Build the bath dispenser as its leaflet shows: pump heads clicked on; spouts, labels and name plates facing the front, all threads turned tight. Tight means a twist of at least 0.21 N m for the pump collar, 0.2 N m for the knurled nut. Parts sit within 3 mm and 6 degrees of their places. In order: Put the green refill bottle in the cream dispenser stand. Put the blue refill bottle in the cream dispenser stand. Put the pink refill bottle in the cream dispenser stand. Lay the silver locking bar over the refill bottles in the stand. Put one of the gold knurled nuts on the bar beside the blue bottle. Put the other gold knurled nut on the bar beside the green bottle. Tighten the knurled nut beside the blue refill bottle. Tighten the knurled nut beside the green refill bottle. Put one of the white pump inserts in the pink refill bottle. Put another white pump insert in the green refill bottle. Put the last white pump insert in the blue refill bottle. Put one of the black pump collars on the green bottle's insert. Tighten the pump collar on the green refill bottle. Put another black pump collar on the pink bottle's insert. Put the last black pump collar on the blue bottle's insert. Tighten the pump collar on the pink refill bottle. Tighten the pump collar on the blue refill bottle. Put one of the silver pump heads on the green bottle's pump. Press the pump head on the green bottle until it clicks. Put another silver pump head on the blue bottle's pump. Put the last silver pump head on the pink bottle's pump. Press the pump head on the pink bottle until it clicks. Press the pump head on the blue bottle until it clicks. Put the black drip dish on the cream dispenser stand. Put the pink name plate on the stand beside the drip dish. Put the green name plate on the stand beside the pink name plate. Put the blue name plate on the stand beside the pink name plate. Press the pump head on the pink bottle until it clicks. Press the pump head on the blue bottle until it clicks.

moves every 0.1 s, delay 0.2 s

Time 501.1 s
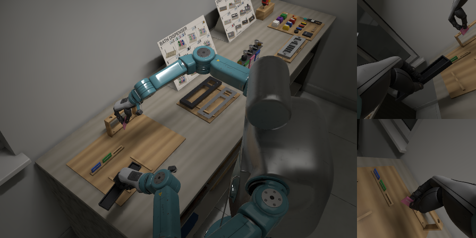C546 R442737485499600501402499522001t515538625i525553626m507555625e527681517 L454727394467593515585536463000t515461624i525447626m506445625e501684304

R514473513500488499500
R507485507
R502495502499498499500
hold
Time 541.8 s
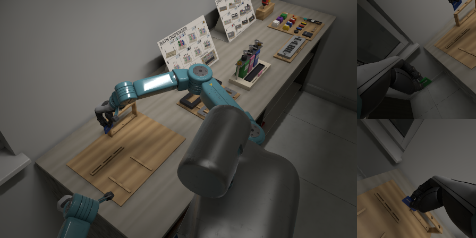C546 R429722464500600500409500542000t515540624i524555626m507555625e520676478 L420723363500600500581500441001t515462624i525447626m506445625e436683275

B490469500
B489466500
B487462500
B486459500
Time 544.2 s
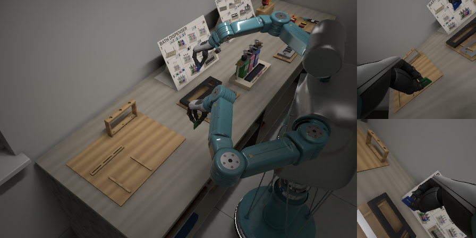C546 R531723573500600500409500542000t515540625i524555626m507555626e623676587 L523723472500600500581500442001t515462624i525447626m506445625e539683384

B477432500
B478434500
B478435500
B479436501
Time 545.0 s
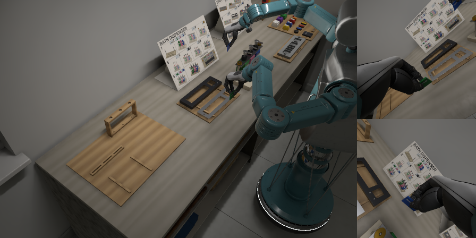C546 R573723619500600500409500542000t515540625i524555626m507555626e665676633 L566723518500600500581500442001t515462624i525447626m506445625e582683430

B482446500
B483449500
B484452500
B486456500
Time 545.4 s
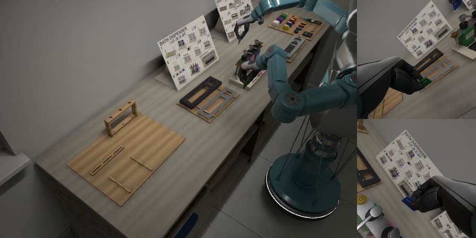C546 R592723638500600500409500542000t515540625i524555626m507555626e683676653 L584723537500600500581500442001t515462624i525447626m506445625e600683449

B487459500
B487462500
B488465500
B489468500
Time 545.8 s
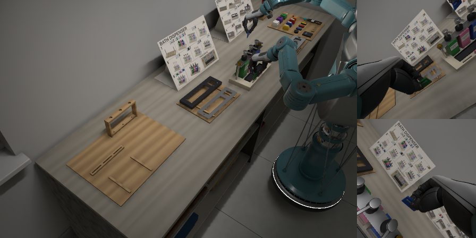C546 R606723654500600500409500542000t515540625i524555626m507555626e698676668 L598723553500600500581500442001t515462624i525447626m506445625e614683465

B491472500
B492476500
B493480500
B494483500
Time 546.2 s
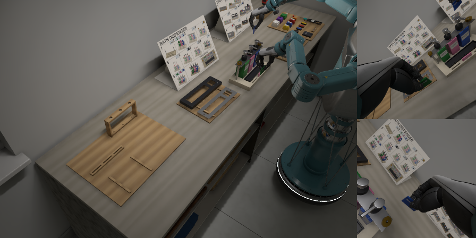C546 R617723665500600500409500542000t515540625i524555626m507555626e708676679 L609723564500600500581500442001t515462624i525447626m506445625e624683476

B496487500
B497491500
hold
hold
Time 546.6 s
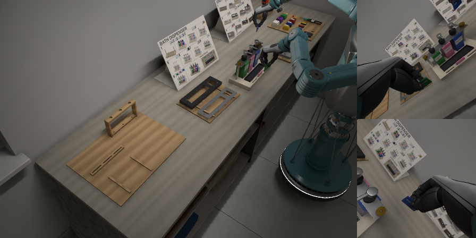C546 R622723671500600500409500542000t515540625i524555626m507555626e714676685 L615723570500600500581500442001t515462624i525447626m506445625e630683482

hold
hold
hold
hold
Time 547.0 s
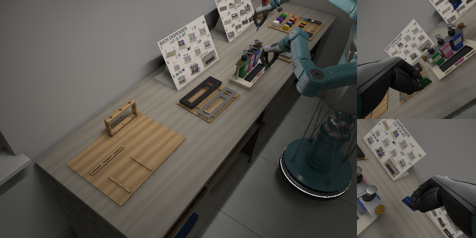C546 R623723671500600500409500542000t515540625i524555626m507555626e714676686 L615723570500600500581500442001t515462624i525447626m506445625e631683483

hold
L500509508
L500518516501500499500t502494499i499504499m500504498
L500527525502499498500
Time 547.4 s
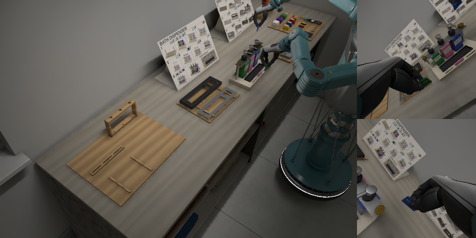C546 R623723671500600500409500542000t515540625i524555626m507555626e714676686 L615723570500600500581500442001t515462624i525447626m506445625e631683483

L500532529503499498500
L500537532503499498500
L499538532504499499500
L499538532504499499500e497520527
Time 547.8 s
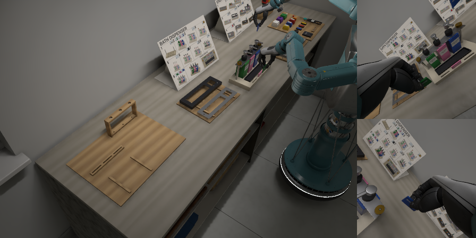C546 R623723671500600500409500542000t515540625i524555626m507555626e714676686 L615733580502600502582499443001t516462625i525447626m506446625e628688491

L498538531503499498500
L497538530503499498500
L496537527503499498500
L496533518503500499500
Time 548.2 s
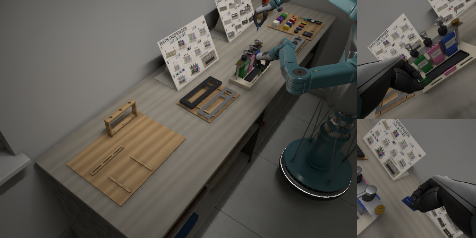C546 R623722671500600500409500542000t515540625i524555626m507555626e714676686 L615750594505600506583499444001t516462625i525447626m506446625e627697503

L497527509502500500500
L498516503
L499506501
hold
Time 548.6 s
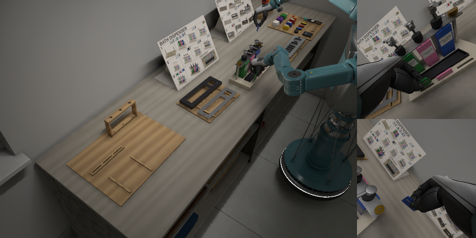C546 R623723671500600500409500542000t515540625i524555626m507555626e714676686 L614764602507599510583499444001t516462625i525447626m506446625e628706510

L500501500
hold
hold
hold
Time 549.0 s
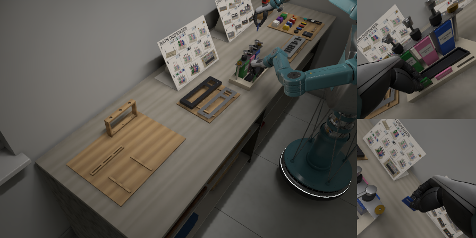C546 R623723671500600500409500542000t515540625i524555626m507555626e714676686 L613766602507599510583500444001t516462625i525447626m506446625e628707511

hold
Lt500493498m500503499
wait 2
L499500500500500499500
L498500500501502498500
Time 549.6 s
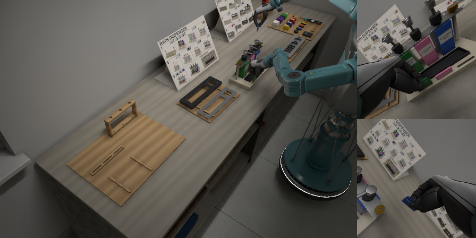C546 R623723671500600500409500542000t515540625i524555626m507555626e714676686 L613766602507599510583500444000t515462625i525447626m507446625e628707511

L498501500501502498500
L499504500
L500506500500500499500e500499501
Rt501506498m499496498 L500505499
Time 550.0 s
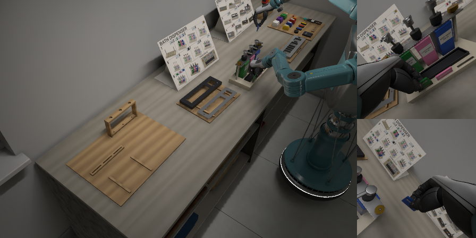C546 R623723671500600500409500542000t515540625i524555626m507555626e714676686 L613766602509599511582499443000t515462625i525447626m507446625e628707510

L498502497
L499503498498500501500
L501503501495500503500
L502504503494500505500
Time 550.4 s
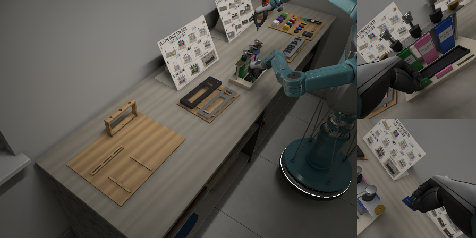C546 R623723671500600500409500542000t515540625i524555626m506555625e714676686 L612768602510599511582498443000t515462625i525447626m507446625e628707510

L502504504494500505500
L502504502495500504500
L501505501
L500505500
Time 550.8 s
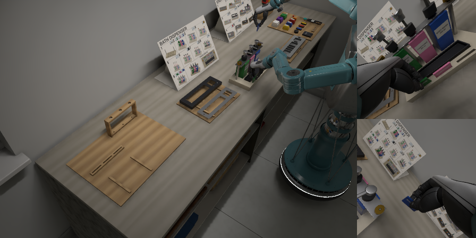C546 R623723671500600500409500542000t515539625i524555626m506555625e714676686 L613769603504600502582498443000t515462625i525447626m507446625e629707514

hold
hold
R506499490499501500500 L500501500t501497499i499502499m500501499
R513499478499502501500 Lt499500500i500500501m500501500
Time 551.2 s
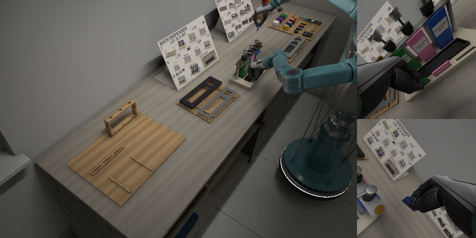C546 R623722671500600500409500542000t515539625i524555626m506555625e714675686 L613771603502600501582499443000t515462625i525447626m507446625e629708516

R519499466499503501500 Lt500501500i500499500m500499500
R523502459498503501500 L501499500t500502500i500498500m500498500
R524505456498504501500 L501489499t500502500i500497500m500497500
R523508456498504501500 L501476497t500503500i500497500m500497500
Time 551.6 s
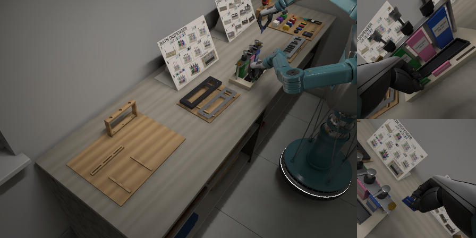C546 R629722660498600499411499545000t515539625i524555626m506555625e715675686 L613771603502600501582499443003t515463625i525446626m507445625e629708516

R521514456498504501500 L502466488t500505499i500493499m500494500
R519521457497504501500 L504462477t500504499m500496500e494477476
R514530462497504501500 L504461469499501501500t500502500m500497500
R509538468498504502500 L503462466
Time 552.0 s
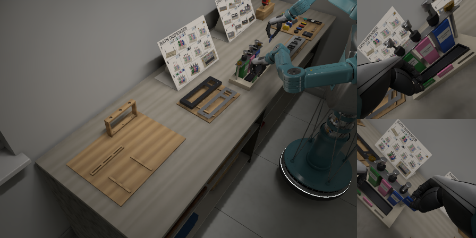C546 R638727641496600496413498550000t515539625i524555626m506555625e713675685 L614760599502600501582499443011t515467625i524442625m507440625e628704513

R502545478498504502500 L502462465t500499500i499500500
R495549488498504502500 L501462465
R490549498498504502500 L501463465499501500500
R487547504498503502500 L500465466e509479466
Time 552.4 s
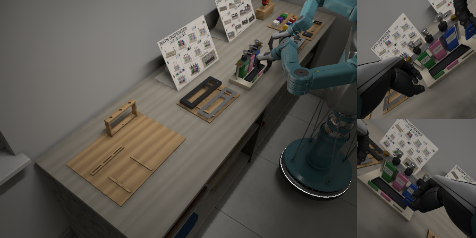C546 R640744629493600493417498555000t515539625i524555626m506555625e705684680 L615743585501600501582500442014t515468625i524438625m507439625e627694499

R489540506499502501500 L500471470e510482470
R493531505499501501500 L500477477500500500500e509487477
R497518503 L500488488
R499508502
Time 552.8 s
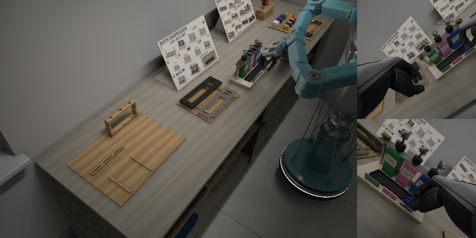C546 R635762630491599492419497559000t515539625i524555626m506555625e702695677 L615730571501600500581500442014t515467624i523439625m507439625e630686484

R499501501500501500500 L500500500
R500500500
hold
hold
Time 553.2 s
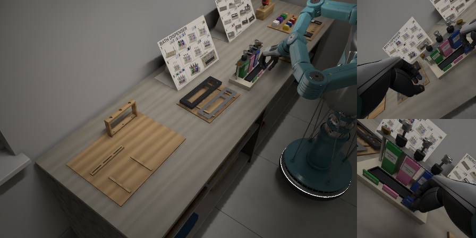C546 R635766631490599491420497559000t515539625i524555626m506555625e702698677 L615728569501600500581500442014t515467624i523439625m507439625e631685481

hold
R500500500500499501500
R501500500499498501500
R501502500t500507498m500497499
R500504500
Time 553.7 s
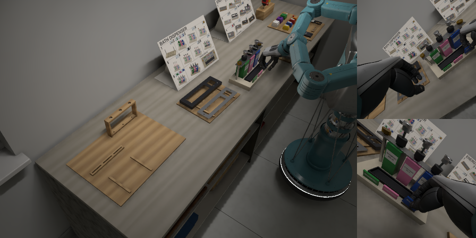C546 R635766631489599491419497559000t515539625i524555626m506555625e702698677 L615728569501600500581500442014t515467624i523439625m507439625e631685481

R500505500
R501504502
R502502503501500500500
R501503501503500498500
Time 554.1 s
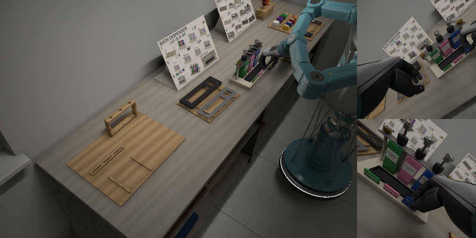C546 R635767631489599490419497558000t515540625i524555626m506555626e703699677 L615728569501600500581500442014t515467624i523439625m507439625e631685481

R498504498506500496500
R497504496507500495500
R498504496506500496500
R499505498503500497500
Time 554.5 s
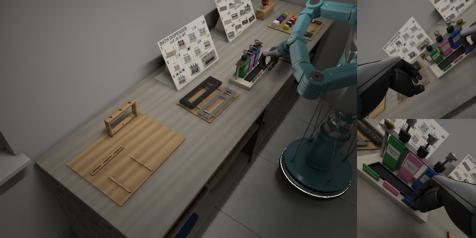C546 R635769631493600496418497558000t515540625i524555626m506555626e701699676 L615728569501600500581500442014t515467624i523439625m507439625e631685481

R499505500
R500504500
hold
R500500500
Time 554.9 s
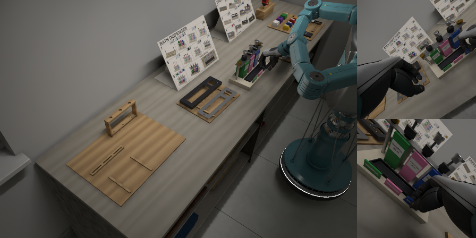C546 R635770631497600500418497558000t515540625i524555626m506555625e698699673 L615728569501600500581500442014t515467624i523439625m507439625e631685481

hold
hold
hold
hold
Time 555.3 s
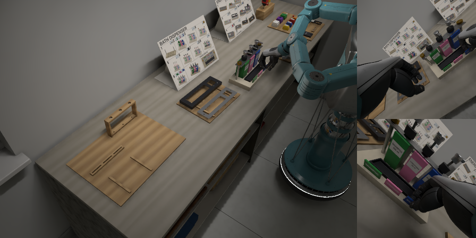C546 R635770631497600500418497558000t515540625i524555626m506555626e698699673 L615728569501600500581500442014t515467624i523439625m507439625e631685481

hold
Rt500503499i500498499m500498499
Rt500499500i500499500m500499500
Ri500501500m500501500
Rt500499500i500502500m500502500
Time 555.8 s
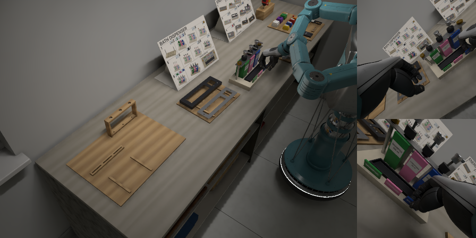C546 R635770631497600500418497558001t515539625i524555626m506555626e698699673 L615728569501600500581500442014t515467624i523439625m507439625e631685481

R500500499t500498500i500503500m500503500
Rt500497500i500504500m500504500
Rt500494500i500505500m500505500
hold
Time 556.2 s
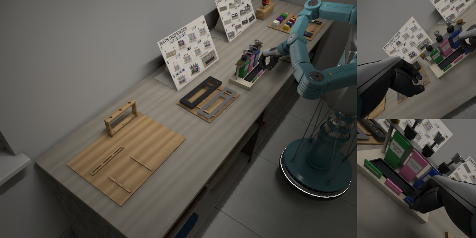C546 R635770631497600500418498558005t515537625i524557626m506557626e698699673 L615728569501600500581500442014t515467624i523439625m507439625e631685481

Rt500497500
hold
hold
hold
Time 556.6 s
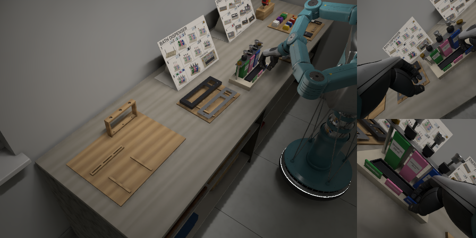C546 R635770630497600500418497558015t515532625i524562626m506561626e698699673 L615728569501600500581500442014t515467624i523439625m507439625e631685481

hold
hold
R501493500500499500500
R502480500500498500500
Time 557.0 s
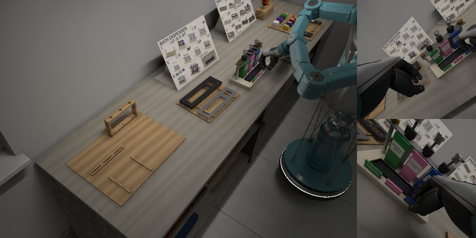C546 R635770630497600500418497558015t515532625i524562626m506562626e698699673 L615728569501600500581500442014t515467624i523439625m507439625e631685481

R507467504500495500500
R513458509500491499500
R518454515500488499500
R519453520500486499500
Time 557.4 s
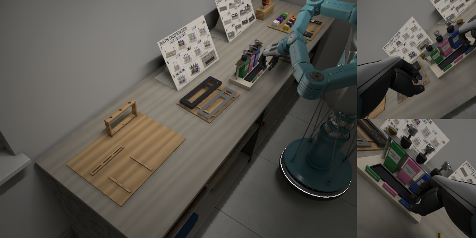C546 R637760631497600500415497553015t515532625i524562626m506562626e700694675 L615728569501600500581500442014t515467624i523439625m507439625e631685481

R519454523501486498500
R519455524501486498500
R517460522500487498500
R514467518500490499500
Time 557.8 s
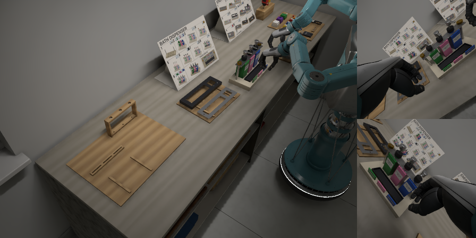C546 R645740640499600500406499535015t515532625i524562626m506562626e714682686 L615728569501600500581500442014t515467624i523439625m507439625e631685481

R509478512500493499500
R503490505
R500498502
hold
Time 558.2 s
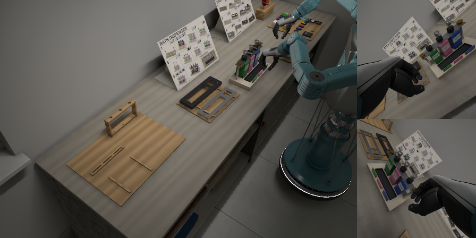C546 R650728646500600500402500522015t515532625i524562626m506562626e728676692 L615728569501600500581500442014t515467624i523439625m507439625e631685481

hold
L498498512500507500500t500506500i500494500m500494500
L496496525500513500500t500510500i500490500m500490500
L495496532500517500500
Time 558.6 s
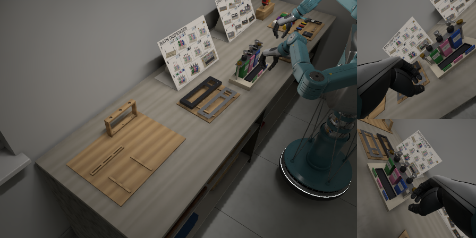C546 R650728647500600500402500522015t515532625i524562626m506562626e728675692 L615728570501600500581500441014t515467624i523439625m507439625e631685481

L495495534500518500500m500495500
L495495534500518500500
L494496534501519500500
L494497534501519501500
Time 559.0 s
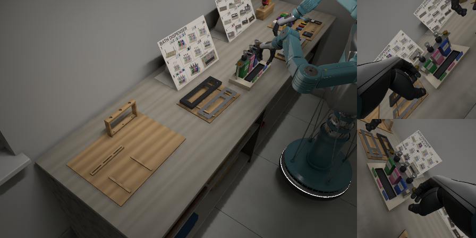C546 R650728647500600500402500522015t515532625i524562626m506562626e728675692 L613726583501600499563499423033t515477624i523429625m507429625e628685490

L494496534500518501500
L495496535500518500500
L495496535501519500500e498498532
L494498534501519501500
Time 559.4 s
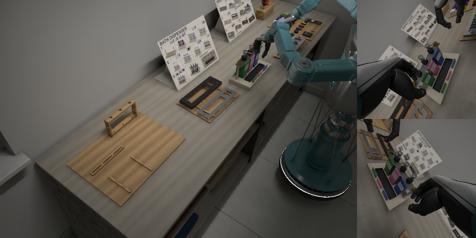C546 R650728647500600500402500522015t515532625i524562626m506562626e728675692 L611724598500600499540499408033t515477624i523429625m507429625e626685502

L494498534500519501500
L495499534500519500500
L494499535500518500500
L493501535500518501500
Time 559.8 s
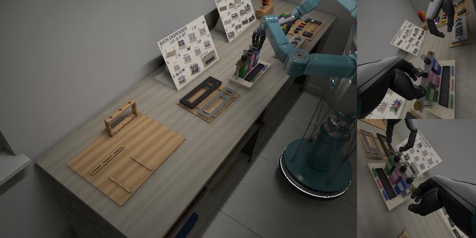C546 R650728647500600500403500522015t515532625i524562626m506562626e728675692 L609723613501600499513499401033t515477624i523429625m507429625e626685518

L494504533501518501500
L496511525501515501500
L497517516500511501500
L497513507
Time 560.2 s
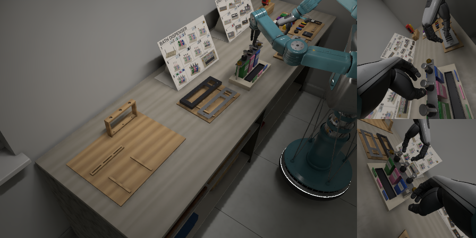C546 R650728647500600500403500522015t515532625i524562626m506562626e728675692 L607724628501600500486500401033t515477624i523429625m507429625e631686539

hold
hold
L499500499500500500500
L500500500
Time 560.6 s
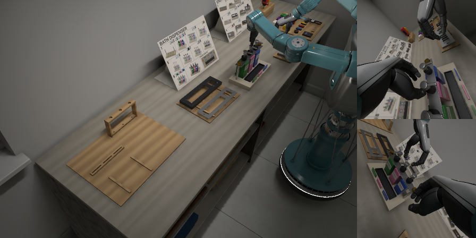C546 R650728647500600500402500522015t515532625i524562626m506562626e728675692 L606728630500600500479500402033t515477624i523429625m507429625e635687547

hold
hold
hold
L500506500
L500513500500500501500
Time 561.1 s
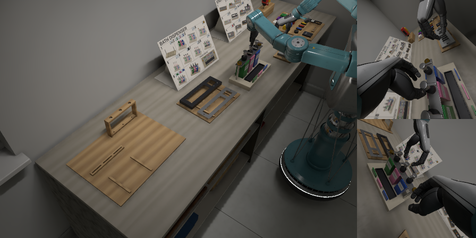C546 R650728647500600500402500522015t515532625i524562626m506562626e728675692 L606728630500600500479500402033t515477624i523429625m507429625e635687547

L500516500
L500515500
L500509500
hold
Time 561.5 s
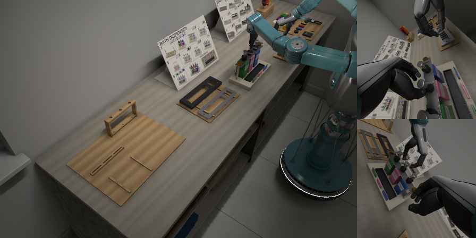C546 R650728647500600500402500522015t515532625i524562626m506562626e728675692 L606733630499600500479500402033t515477624i523429625m507429625e635690547

hold
L500500500t500496500i500502500m500503500
Lt500491500i500507500m500509500
L500501500t500489500i500511500m500511500
Lt500495500i500510500m500505500
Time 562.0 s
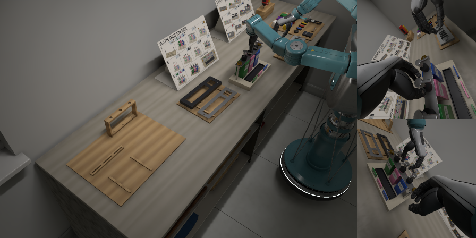C546 R650728647500600500402500522015t515532625i524562626m506562626e728675692 L606735630499600500479500402030t515476624i523430625m507430625e635691547

Lt500501500i500504500
Lt501494498i500501499m500503498
Lt502482494i499505497m499508496
Lt503478492i499507497m499510496
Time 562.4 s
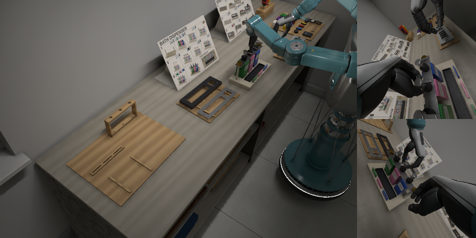C546 R650728647500600500402500522015t515532625i524562626m506562626e728675692 L606735630499600500479500402019t515471625i524438626m507437626e635691547

Lt502480493i498508497
Li498509498m500510497
Li498509497m500510496
Lt502480493i499510497
hold
Lt502479492
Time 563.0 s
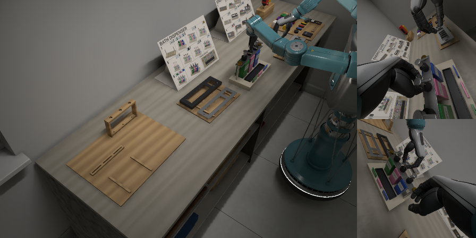C546 R650728647500600500402500522015t515532625i524562626m506562626e728675692 L606735630499600500479500402014t515467624i523438625m507439625e635691547

Lm499511495
Lt502478492i498510497
hold
L501498501t502477491
Li498511496m499512495
Lt502476491
Lt502476490
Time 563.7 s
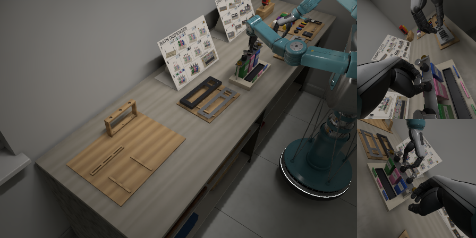C546 R650728647500600500402500522015t515532625i524562626m506562626e728675692 L606735630499600500479500402013t515467624i524438625m506439625e635691547

Lt503475490
Li497511496m500512494
L500496500
L500494500
L500493500
L500491500
L500490500
L500489500
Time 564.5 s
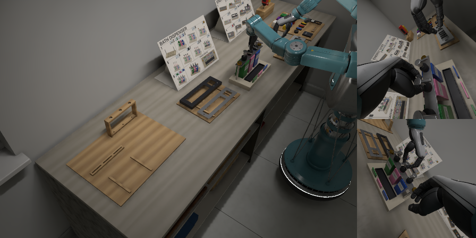C546 R650728647500600500402500522015t515532625i524562626m506562626e728675692 L606735630500600500479499402013t515467624i523438625m506439625e635691547

L500488500
L500487500
L501486500501500500500
L502487500
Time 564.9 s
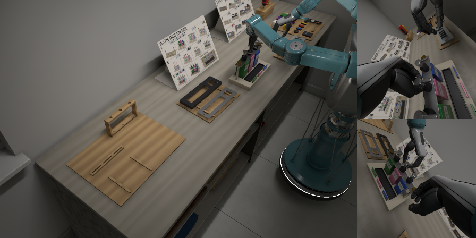C546 R650728647500600500402500522015t515532625i524562626m506562626e728675692 L606735630500600499479499402014t515467624i523438625m506439625e635691547

L501500499
hold
hold
hold
